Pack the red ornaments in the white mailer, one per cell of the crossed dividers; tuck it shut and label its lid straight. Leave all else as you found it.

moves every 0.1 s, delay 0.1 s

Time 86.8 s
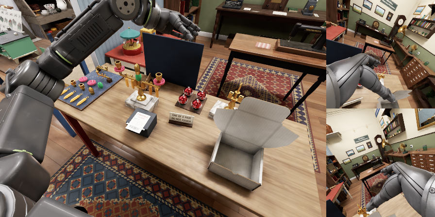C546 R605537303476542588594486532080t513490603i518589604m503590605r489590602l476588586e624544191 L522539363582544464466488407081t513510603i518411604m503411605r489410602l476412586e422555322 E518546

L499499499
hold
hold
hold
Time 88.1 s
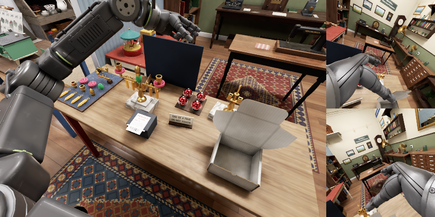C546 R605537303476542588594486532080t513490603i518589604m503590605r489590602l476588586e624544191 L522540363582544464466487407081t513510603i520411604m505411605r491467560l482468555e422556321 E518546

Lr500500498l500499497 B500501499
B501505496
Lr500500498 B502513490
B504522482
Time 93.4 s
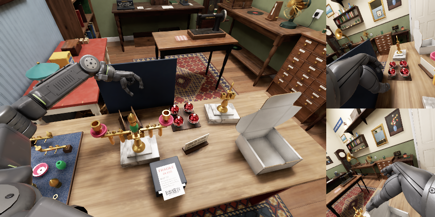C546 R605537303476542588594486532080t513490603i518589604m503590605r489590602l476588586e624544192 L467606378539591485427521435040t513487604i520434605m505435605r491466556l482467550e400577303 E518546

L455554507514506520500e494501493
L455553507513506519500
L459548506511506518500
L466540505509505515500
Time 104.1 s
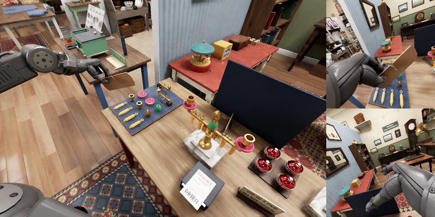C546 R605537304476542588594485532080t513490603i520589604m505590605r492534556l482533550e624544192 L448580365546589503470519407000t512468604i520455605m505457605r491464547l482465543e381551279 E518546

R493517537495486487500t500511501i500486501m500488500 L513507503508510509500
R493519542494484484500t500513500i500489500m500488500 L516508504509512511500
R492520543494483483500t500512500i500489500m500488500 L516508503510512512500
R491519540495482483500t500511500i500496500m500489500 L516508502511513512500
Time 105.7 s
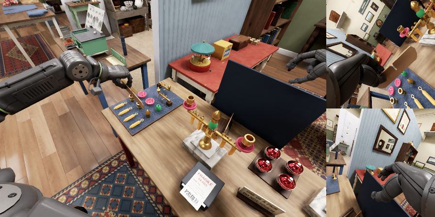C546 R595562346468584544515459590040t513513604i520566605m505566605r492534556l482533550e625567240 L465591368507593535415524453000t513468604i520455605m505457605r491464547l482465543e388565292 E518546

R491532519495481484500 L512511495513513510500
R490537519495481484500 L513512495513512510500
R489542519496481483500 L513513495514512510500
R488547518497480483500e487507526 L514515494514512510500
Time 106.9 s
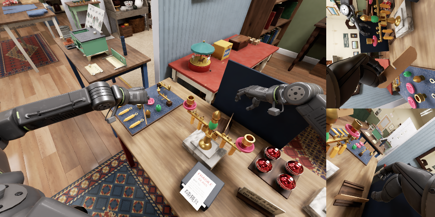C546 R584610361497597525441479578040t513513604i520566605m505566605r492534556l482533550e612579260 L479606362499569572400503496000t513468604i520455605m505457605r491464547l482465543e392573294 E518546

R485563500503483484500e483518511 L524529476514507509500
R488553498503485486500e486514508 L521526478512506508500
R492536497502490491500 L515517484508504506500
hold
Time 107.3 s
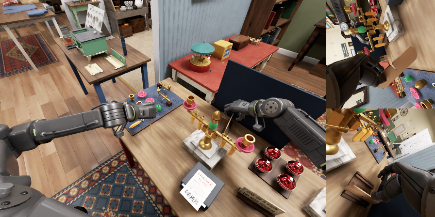C546 R580632362510595528424489564040t513513604i520566605m505566605r492534556l482533550e605587263 L487615355499556583400492504000t513468604i520455605m505457605r491464547l482465543e396583294 E518546

L503504496502501501500
hold
hold
hold
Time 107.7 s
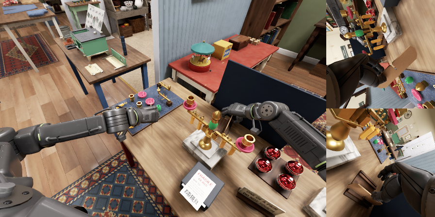C546 R579633362510595529423490563040t513513604i520566605m505566605r492534556l482533550e605587263 L488616355499555583400491504000t513468604i520455605m505457605r491464547l482465543e396585294 E518546

hold
hold
R500501498
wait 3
R500513496500499500500t500503500i500497500m500498500
R500526494500498499500t500505500i500495500m500496500
R499533492m500496500
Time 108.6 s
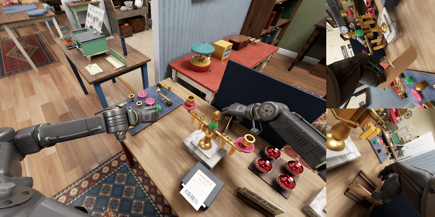C546 R579635361510595529422490562037t513514604i520564605m505565605r492534556l482533550e605589263 L488616355499555583400491504000t513468604i520455605m505457605r491464547l482465543e396584294 E518546

R498532491500498500500t500504500i500495500m500496500
R496529491t500503500i500496500m500496500
R496525492t500503500i500496500m500496500
R497518494t500503500i500496500m500496500
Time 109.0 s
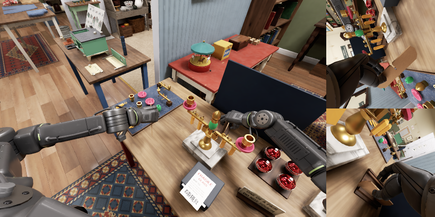C546 R579644359510595529421490561028t513519604i520559605m505560605r492534556l482533550e603592262 L488616355499555583400491504000t513468604i520455605m505457605r491464547l482465543e396584294 E518546

Rt500503500i500496500m500496500
Rt500504500i500496500m500496500
Ri500496500m500496500
Rt500504500i500496500m500496500
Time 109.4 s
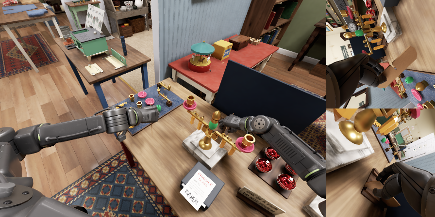C546 R578649358510595529421490561020t513522604i520554605m505555605r492534556l482533550e602594261 L488616355499555583400491504000t513468604i520455605m505457605r491464547l482465543e396584294 E518546

Rt500504500i500495500m500496500
Rt500504500i500495500m500496500
Rt500504500i500495500m500496500
Rt500504500i500495500m500496500
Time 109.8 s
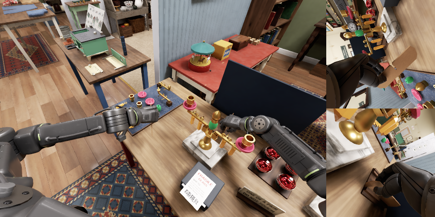C546 R578649358510595529421490561010t513527604i520549605m505550605r492534556l482533550e602594261 L488616355499555583400491504000t513468604i520455605m505457605r491464547l482465543e396584294 E518546

Rt500504500i500495500m500496500
Rt500504500i500496500m500496500
Rt500504500i500497500m500496500
Rt500502499m500500499
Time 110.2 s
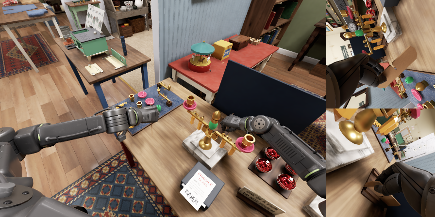C546 R578649358510595529421490561001t513531605i520544606m505545605r492534556l482533550e602594261 L488616355499555583400492504000t513468604i520455605m505457605r491464547l482465543e396584294 E518546

Rt500506497i499496498m500498498r500500498
Rt501511496i498494497m500496497l500500498
Rt501512496r500500497
R500494499l501500498
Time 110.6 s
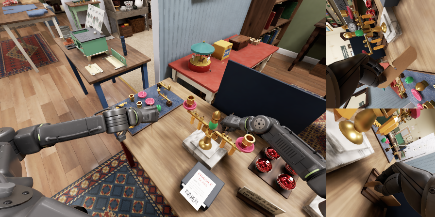C546 R578649358510595529421490561000t513532604i520543605m505545604r492534554l482533549e602594261 L488616355499555583400491504000t513468604i520455605m505457605r491464547l482465543e396584294 E518546

R500483500t501510497r500500498l501501498
R501469501r500500498
R503457503r500500498l500500498
R503448503501499499500e514475504
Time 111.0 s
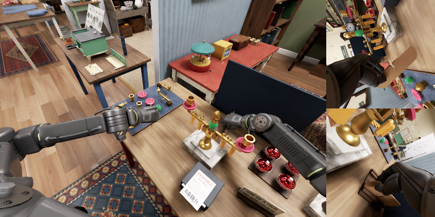C546 R578644358510595529421490561000t513532604i520543605m506545604r492534552l483534546e604593261 L488616355499555583400492504000t513468604i520455605m505457605r491464547l482465543e396584294 E518546

R502441501501497499500r500500498l500500498
R500440498503493498500
R499444494504487496500
R498448492506483494500t502510496r500501498l500501499
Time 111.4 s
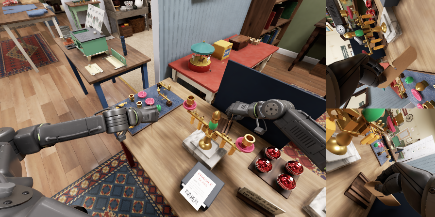C546 R579624359510595531418490557000t513532604i520543605m506545604r492534550l482534544e609583261 L488616355499555583400492504000t513468604i520455605m505457605r491464547l482465543e396584294 E518546

R498451490508480492500
R497450491509480492500
R497447492511481491500
R498445495512483490500
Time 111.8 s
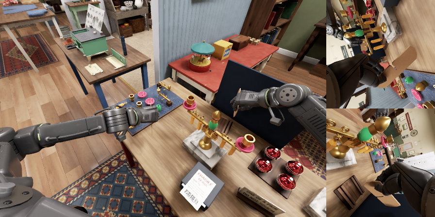C546 R578607357510590542408493537000t513533604i520543605m506545604r492535548l482535544e612577260 L488616355499555583400491504000t513468604i520455605m505457605r491464547l482465543e396584294 E518546

R499441499514485489500i498494498r500501499l500500499e506474504
R502444503513487488500
R503450506512488489500
R503464506508490491500
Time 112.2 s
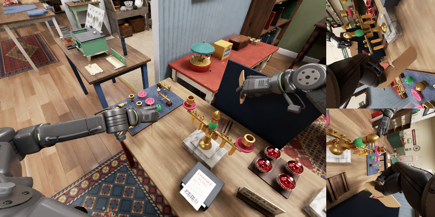C546 R578588357513582556402501521000t513533604i519543606m506545604r492535547l482535543e614570262 L488616355499555583400491504000t513468604i520455605m505457605r491464547l482465543e396584294 E518546

R502479504
hold
hold
hold
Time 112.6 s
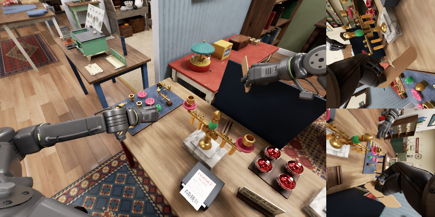C546 R579580359514578561401507514000t513533604i519543606m506545604r492535547l482535543e613567263 L488616355499555583400492504000t513468604i520455605m505457605r491464547l482465543e396584294 E518546

hold
R500498499 L500498498
R500491499e499489502 L500491499e500488502
R500482499e499480502 L500482499e500479502
R499475499e499473501 L500476499e501472502
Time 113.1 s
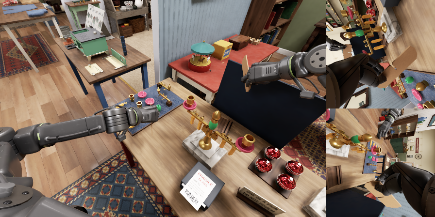C546 R579580359514578561401506514000t513533604i519543606m506545604r492535547l482535543e613566263 L488615355499555583400492504000t513468604i520455605m505457605r491464547l482465543e396583294 E518546

R499475498e499472501 L500475498e501472501
R500480498e499478501 L500480498e501478501
hold
hold
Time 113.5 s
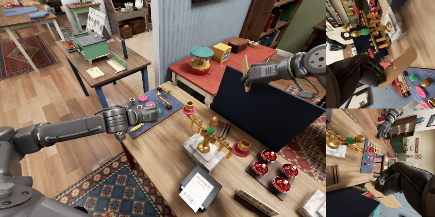C546 R579580359514578562401506514000t513533604i519543606m506545604r492535547l482535543e613567263 L488616355499555583400492504000t513468604i520455605m505457605r491464547l482465543e396584294 E518546

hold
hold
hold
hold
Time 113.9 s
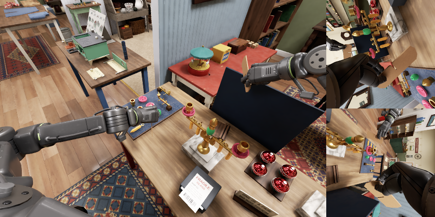C546 R579580359514578561401506514000t513533604i519543606m506545604r492535547l482535543e613567263 L488616355499555583400491504000t513468604i520455605m505457605r491464547l482465543e396584294 E518546

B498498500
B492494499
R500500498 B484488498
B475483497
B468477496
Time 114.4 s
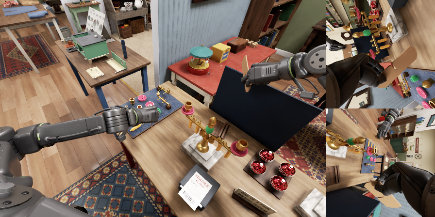C546 R579580358514578561401507514000t513533604i519543606m506545604r492535547l482535543e615567259 L488616354499555583400492504000t512468604i520455605m505457605r491464547l482465543e397584290 E518546

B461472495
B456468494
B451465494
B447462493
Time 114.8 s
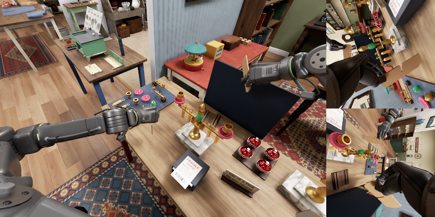C546 R579580359514578561401506514000t513533604i519543606m506545604r492535547l482535543e615567259 L488616354499555583400492504000t512467604i520455605m505458605r491464547l482465543e397584291 E518546

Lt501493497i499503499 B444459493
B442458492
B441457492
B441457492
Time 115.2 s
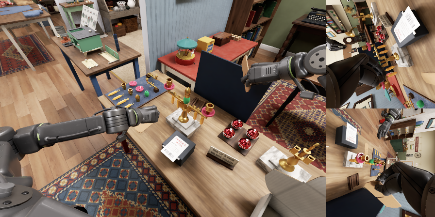C546 R579580359514578561401506514000t513533604i519543606m506545604r492535547l482535543e615567259 L488616354499555583400491504000t513464603i519457604m505459604r491464547l482465543e398584290 E518546

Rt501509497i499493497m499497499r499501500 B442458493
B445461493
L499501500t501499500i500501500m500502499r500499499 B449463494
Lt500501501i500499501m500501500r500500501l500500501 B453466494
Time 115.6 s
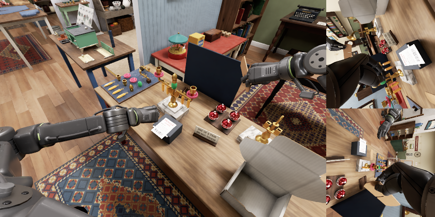C546 R579580359514578562401506514000t513532604i520543605m505545605r491536547l482535543e614567261 L488615355499555584400491504000t513464603i519457604m505459604r491464547l482465543e397584292 E518546

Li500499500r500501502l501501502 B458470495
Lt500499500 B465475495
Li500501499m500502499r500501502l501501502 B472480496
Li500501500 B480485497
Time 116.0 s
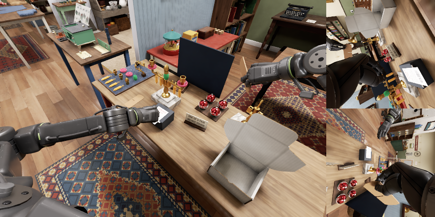C546 R579580360514578562401506514000t513532604i520542605m505545605r491536547l482535543e613567265 L488615355499555584400491504000t513466604i519456604m505459605r491465549l482466544e396584295 E518546

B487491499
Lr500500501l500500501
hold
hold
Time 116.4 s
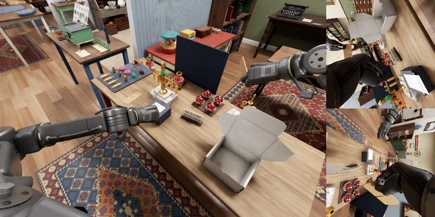C546 R579580360514578562401506514000t513532604i520542605m505545605r491536547l482535543e613567265 L488616355499555584400491504000t513466604i519456605m505459605r491465550l482466546e396584295 E518546

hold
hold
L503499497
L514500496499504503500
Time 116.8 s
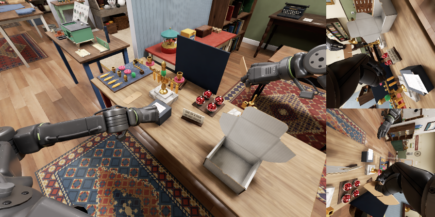C546 R579580359514578561401506514000t513532604i520542605m505545605r491536547l482535543e613567263 L488616355499555583400492504000t513466604i519456605m505459605r491465551l482466546e396584294 E518546

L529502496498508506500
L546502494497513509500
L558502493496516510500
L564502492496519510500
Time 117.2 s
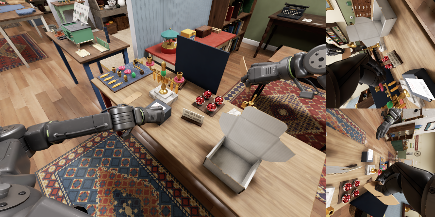C546 R579580359514578561401506514000t513532604i520542605m505545605r491536547l482535543e614567263 L498616354503557582402485513000t513466604i519456605m505459605r491465551l482466546e406588302 E518546

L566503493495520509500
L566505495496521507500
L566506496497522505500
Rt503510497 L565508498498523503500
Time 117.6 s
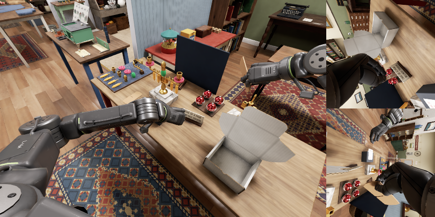C546 R579580359514578561401506514000t513532604i520542605m505545605r491536547l482535543e613567263 L519617352514562577409477536000t513466604i519456605m505459605r491465551l482466546e423589312 E518546

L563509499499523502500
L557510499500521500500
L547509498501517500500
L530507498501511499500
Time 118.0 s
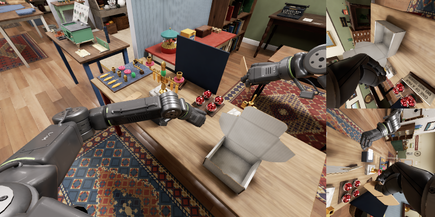C546 R579580359514578561401506514000t513532604i520543605m505545605r491536547l482535543e613567263 L538620352529564571420475555000t513466604i519456605m505459605r491465551l482466546e436588317 E518546

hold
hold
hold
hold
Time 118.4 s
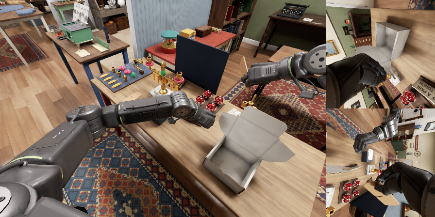C546 R579580359514578561401506514000t513532604i520543605m505545605r491536547l482535543e613567263 L546622351537563569426475562000t513466604i519456605m505459605r491465551l482466546e443588318 E518546

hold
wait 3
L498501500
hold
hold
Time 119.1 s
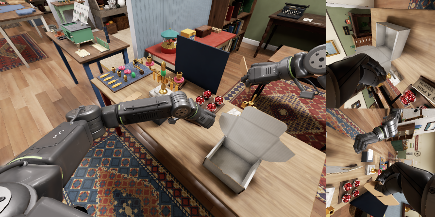C546 R579580359514578561401506514000t513532604i520543605m505545605r491536547l482535543e613567263 L546622352537563569426475562000t513466604i519456605m505459605r491465551l482466546e442588318 E518546

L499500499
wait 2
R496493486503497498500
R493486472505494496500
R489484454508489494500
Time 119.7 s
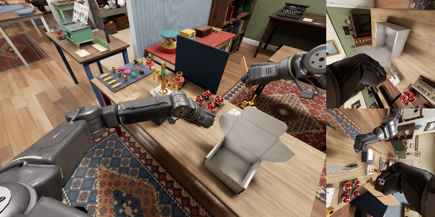C546 R578579357513577563401507513000t513532604i520543605m505545605r491536547l482535543e615567260 L546622352537563569426475562000t513466604i519456605m505459605r491465551l482466546e442588318 E518546

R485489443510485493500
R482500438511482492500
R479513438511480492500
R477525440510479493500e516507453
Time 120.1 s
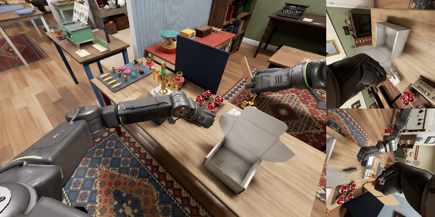C546 R574575343510569571401513501000t513532604i520543605m505545605r491536547l482535543e620568251 L546622352537563569426475562000t513466604i519456605m505459605r491465551l482466546e442588319 E518546

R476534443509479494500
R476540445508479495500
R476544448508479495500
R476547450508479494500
